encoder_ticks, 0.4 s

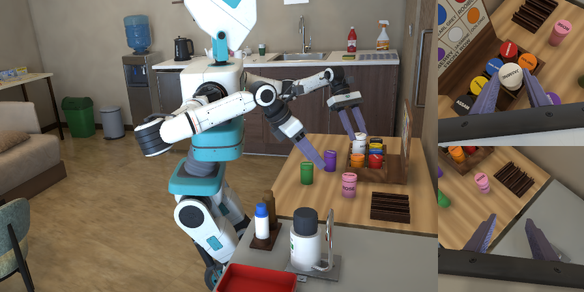R joints 95 111 -77 132 -81 69 2, 371 -395 1011, 54 20 -82, 34 -94 0, 60. L joints 68 22 -57 89 -111 77 -2, 570 -14 941, 29 -49 -82, -86 -51 0, 46. Torso joints 324. Base. Camera 262 -1450 1459, -14 93 -35, 99 12 -8
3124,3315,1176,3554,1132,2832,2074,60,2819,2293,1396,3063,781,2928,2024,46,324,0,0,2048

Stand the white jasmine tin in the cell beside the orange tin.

3124,3316,1174,3555,1131,2830,2074,60,2751,2297,1385,3064,731,2876,2009,36,325,0,0,2048
